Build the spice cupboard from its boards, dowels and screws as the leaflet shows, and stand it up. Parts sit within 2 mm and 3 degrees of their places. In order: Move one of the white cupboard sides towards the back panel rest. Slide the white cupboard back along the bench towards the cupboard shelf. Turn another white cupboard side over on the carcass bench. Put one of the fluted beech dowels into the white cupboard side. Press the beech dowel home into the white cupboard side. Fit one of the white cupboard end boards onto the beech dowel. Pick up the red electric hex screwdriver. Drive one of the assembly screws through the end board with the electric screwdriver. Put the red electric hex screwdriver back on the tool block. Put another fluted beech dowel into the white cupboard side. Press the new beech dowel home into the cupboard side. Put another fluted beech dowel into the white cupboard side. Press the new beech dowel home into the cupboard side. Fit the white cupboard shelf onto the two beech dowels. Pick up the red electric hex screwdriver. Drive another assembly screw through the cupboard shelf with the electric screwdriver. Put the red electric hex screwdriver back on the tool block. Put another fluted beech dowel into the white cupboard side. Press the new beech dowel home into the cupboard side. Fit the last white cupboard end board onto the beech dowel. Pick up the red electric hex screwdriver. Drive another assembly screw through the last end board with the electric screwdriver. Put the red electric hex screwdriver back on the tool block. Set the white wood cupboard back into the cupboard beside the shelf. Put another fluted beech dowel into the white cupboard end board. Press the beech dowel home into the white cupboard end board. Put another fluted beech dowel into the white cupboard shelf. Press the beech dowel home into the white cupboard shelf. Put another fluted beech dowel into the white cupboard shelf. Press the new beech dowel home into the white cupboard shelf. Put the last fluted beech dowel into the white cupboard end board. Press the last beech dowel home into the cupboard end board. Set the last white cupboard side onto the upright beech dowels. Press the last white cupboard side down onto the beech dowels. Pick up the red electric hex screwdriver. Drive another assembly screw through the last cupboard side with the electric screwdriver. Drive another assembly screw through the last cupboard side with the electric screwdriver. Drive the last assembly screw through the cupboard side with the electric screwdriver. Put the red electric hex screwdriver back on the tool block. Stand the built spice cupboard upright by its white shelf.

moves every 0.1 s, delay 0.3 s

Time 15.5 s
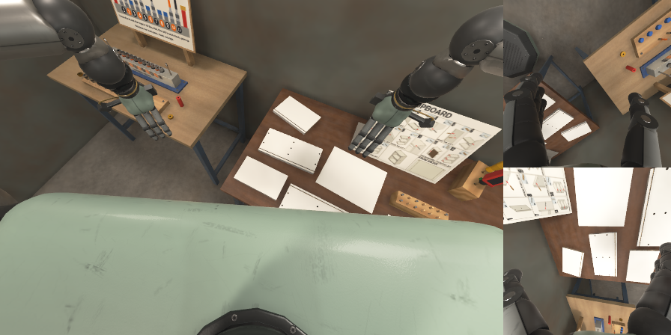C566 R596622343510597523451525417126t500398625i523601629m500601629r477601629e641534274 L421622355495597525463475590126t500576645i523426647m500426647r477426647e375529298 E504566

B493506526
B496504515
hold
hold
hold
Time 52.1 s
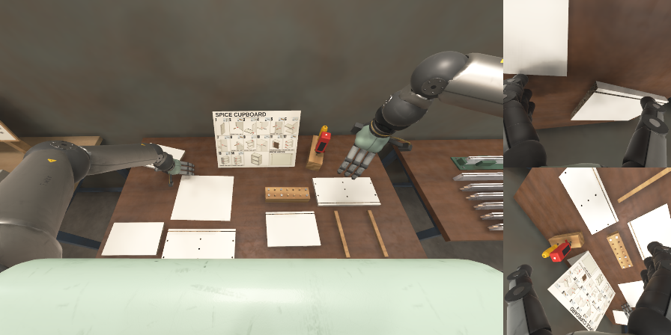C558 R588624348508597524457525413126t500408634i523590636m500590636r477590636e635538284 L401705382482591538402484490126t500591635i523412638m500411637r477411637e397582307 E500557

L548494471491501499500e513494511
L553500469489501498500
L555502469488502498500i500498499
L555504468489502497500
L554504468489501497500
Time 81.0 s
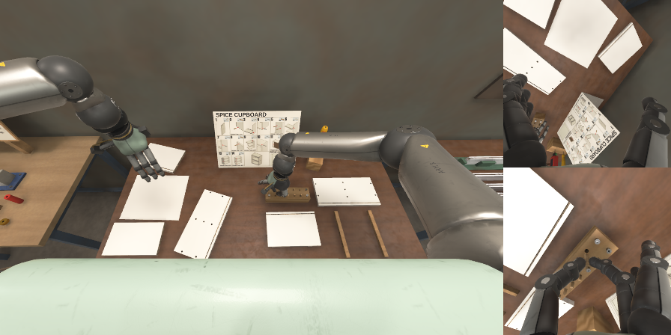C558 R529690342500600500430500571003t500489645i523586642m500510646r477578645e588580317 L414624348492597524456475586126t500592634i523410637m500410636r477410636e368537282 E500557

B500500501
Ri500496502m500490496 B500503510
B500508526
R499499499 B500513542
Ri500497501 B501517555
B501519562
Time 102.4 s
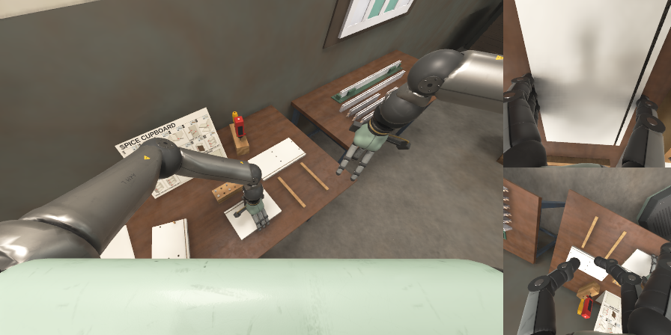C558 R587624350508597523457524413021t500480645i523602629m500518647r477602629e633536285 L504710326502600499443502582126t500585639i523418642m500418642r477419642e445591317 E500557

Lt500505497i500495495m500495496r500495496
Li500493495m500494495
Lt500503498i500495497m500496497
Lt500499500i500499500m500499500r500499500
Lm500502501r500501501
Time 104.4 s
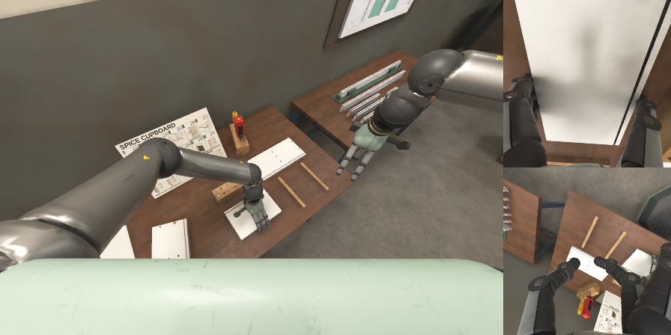C558 R587624349508597523457524413021t500480645i523602629m500518647r477602629e633536285 L504709326502600499443502582126t500584640i523418643m500418642r477418643e445590317 E500557

Lt500447511i500530509m500524508r500528509
Lr500529509
Lt500449510
Li500530509
hold
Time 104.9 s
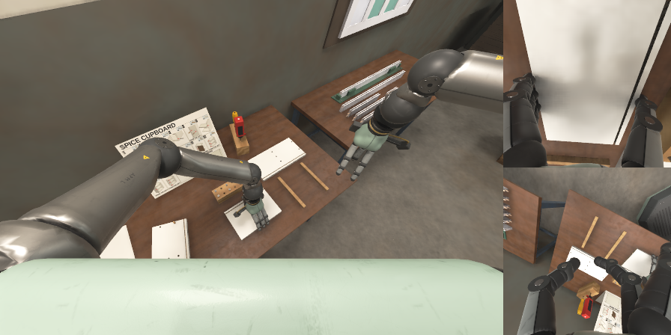C558 R587624350508597523457524413021t500480645i523602629m500518647r477602629e633536285 L504709327502600499443502582126t500582641i523420643m500420643r477420643e445590317 E500557

hold
L500497498
L500492498
L500485499
L499480500e497487506
L499479499e497486506
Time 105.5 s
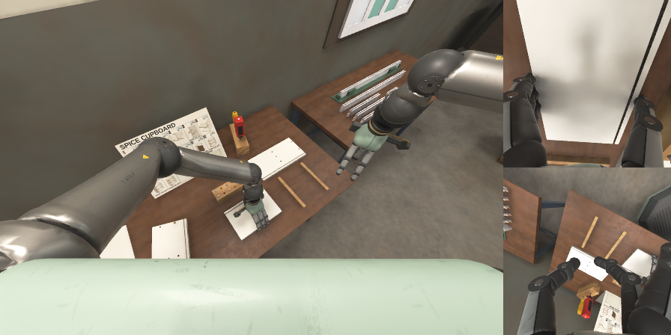C558 R587624350508597523457524413021t500480645i523602629m500518647r477602629e633536285 L504708326502600499443502582126t500582642i523419643m500419643r477420643e445590317 E500557

L499482499e497490504
L499489499i500531509r500530509e498496502
Le501496502
L499498499
L500498499
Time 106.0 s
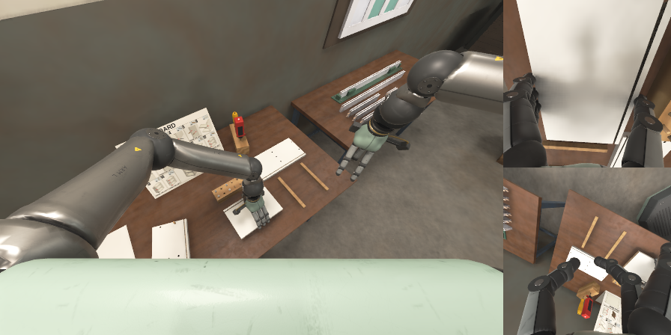C558 R587624349508597523457524413021t500480645i523602629m500518647r477602629e633536285 L504700326502600499443502582126t500582642i523419643m500419643r477420643e442585320 E500557

hold
hold
L499489499
L499480499
L499472500
L499469499
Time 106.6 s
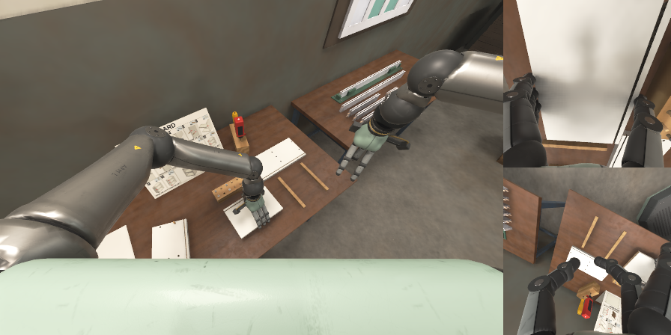C558 R587624349508597523457524413021t500480645i523602629m500518647r477602629e633536285 L504700326502600499443502582126t500582642i523420643m500419643r477420643e442584320 E500557

L500473499
L499481499
L499490499
L499496499
hold
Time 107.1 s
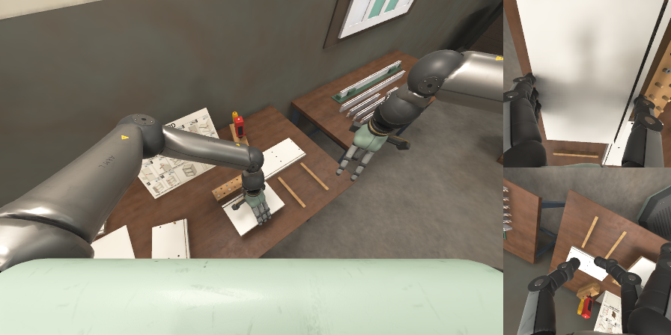C558 R587624349508597523457524413021t500480645i523602629m500518647r477602629e633536285 L504687326502600499443502582126t500582642i523420643m500419643r477420643e439577323 E500557

Lt500451509i500532509m500523507r500531509
hold
Rt500492503i500496503m500508502r500496503
Rt500474506i500487510m500526505r500487510
Rt500459504i500478515m500542503r500478514
Rt500454498i500476514m500543498r500476513
Ri500482509m500532495r500482509
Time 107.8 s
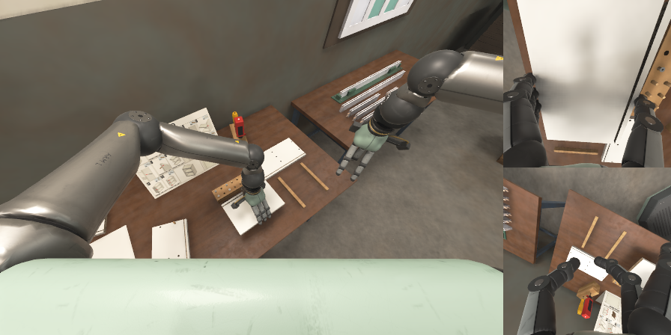C558 R587624349508597523457524413027t500477646i523600631m500522648r477600631e633536285 L504685326502600499443502582126t500582641i523420643m500420643r477420643e438576323 E500557

Rt500477494m500519495r500491504
hold
Rm500504499
Rt500497499
R499498499t500503499i500495500m500496500r500496500 Lm500521507
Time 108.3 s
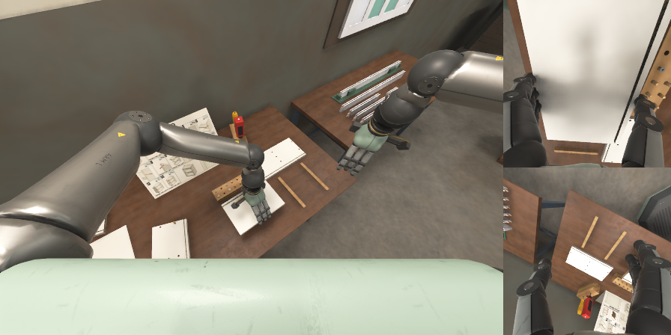C558 R587624349508597523457524413122t500431647i523575646m500570648r477575646e633536285 L504685326502600499443502582126t500582641i523420643m500420643r477420643e438576323 E500557

R499497499t500507500i500492500m500492500r500492500
R499496498t500510500i500490500m500489500r500490500
Rt500511500i500490500m500489500r500490500
Rt500509500i500489500m500489500r500490500
Rt500508500i500489500m500489500r500489500
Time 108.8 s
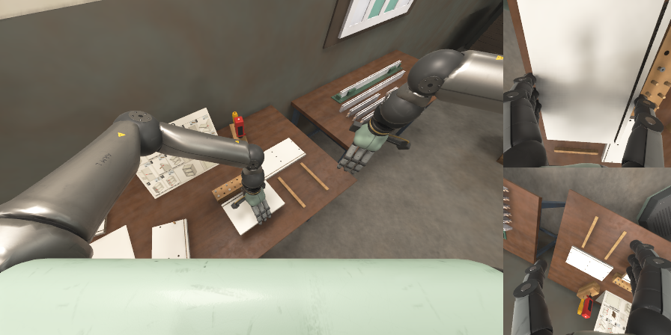C558 R587624349508597523457524413123t500429645i523570647m500570647r477570647e633536285 L504685326502600499443502582126t500582641i523420643m500420643r477420643e438576323 E500557

R498499499t500506500i500489500m500489500r500488500
Rt500506500i500489500m500489500r500488500
Rt500506499i500488500m500488500r500488500 B500500506
Rt500507499i500488500m500488500r500488500 B500500517
Rt500508499i500488500m500488500r500488500 B499500531
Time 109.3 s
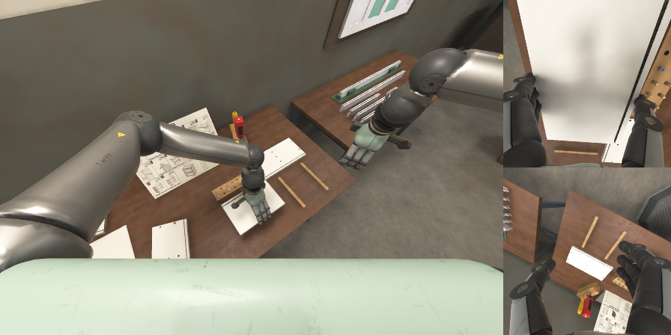C558 R587623349508597523457524413094t500441645i523554646m500553647r477554647e633535285 L504685326502600499443502582126t500582641i523420643m500420643r477420643e438576323 E500557

Rt500509500i500488500m500488500r500488500 B499500543
Rt500510500i500488500m500489500r500488500 B499500554
Rt500511500i500495500m500495500r500495500 B499500563
Rt500510500i500495500m500496500r500495500 B498500568
Rt500511500 B498500572
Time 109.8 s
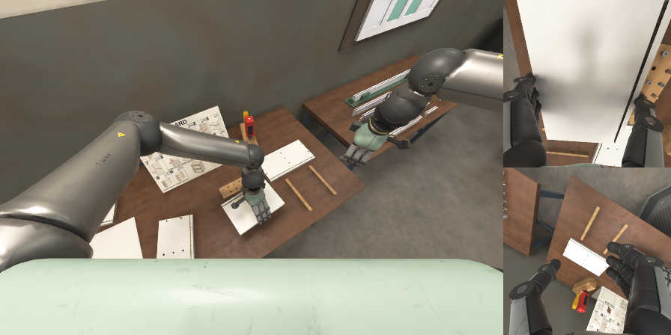C558 R587623349507597523457524413068t500450645i523537646m500536647r477536647e633535285 L503685326502600499443502582126t500582641i523420643m500420643r477420643e437576323 E500557

Rt500511500m500498500 L500498498 B498500574
Rt500509499i500495499m500494499r500494499 B498500574
Rt500501500i500499500m500499500r500499500 B498500570
Rt500501500 B499500564
Rt500502500 B499500555
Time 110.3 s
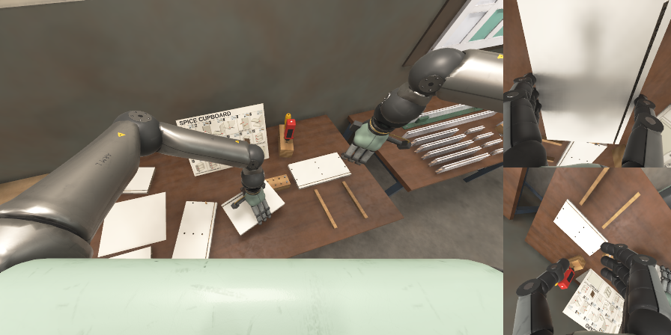C558 R587623349508597523457524413047t500465645i523529647m500529647r477529647e633535285 L504685326502600499443502582126t500582641i523420643m500420643r477420643e438576323 E500557

B499500545
Rr500501500 B499500533
Li500533509m500520507r500532509 B500500520
R500499498
hold
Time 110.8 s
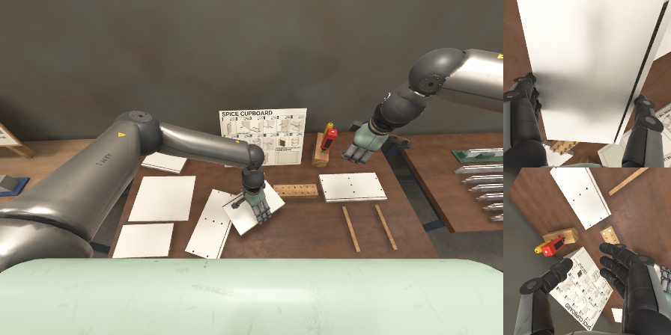C558 R587623349508597523457524413041t500469645i523527646m500527647r477527647e634535284 L504685326502600499443502582126t500582641i523420643m500420643r477420643e439576323 E500557

hold
hold
hold
L495496500502493497500
L492494502505485493500
